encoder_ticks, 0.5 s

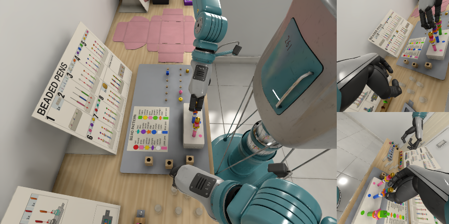R joints 91 23 -104 116 62 -46 31, 361 40 172, -1 -2 -100, 30 95 -2, 19, tips 15 30 125, 24 63 126, 6 64 126. L joints 83 88 -90 130 73 -45 16, 393 311 212, 0 -1 -100, -86 51 0, 13, tips 17 -27 106, 17 -66 107, 6 -44 74. Torso joints 360. Base. Camera 438 398 660, 2 -55 -84, -100 -3 -1
3083,2309,870,3369,2754,1525,2398,19,15,30,125,24,63,126,6,64,126,2997,3054,1026,3526,2877,1532,2234,13,17,-27,106,17,-66,107,6,-44,74,360,0,0,2048

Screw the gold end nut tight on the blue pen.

3029,2256,961,3150,3253,1418,1526,19,15,29,125,24,64,126,6,64,126,2999,3055,1028,3527,2879,1530,2233,13,17,-28,106,17,-66,107,6,-44,73,359,0,0,2048
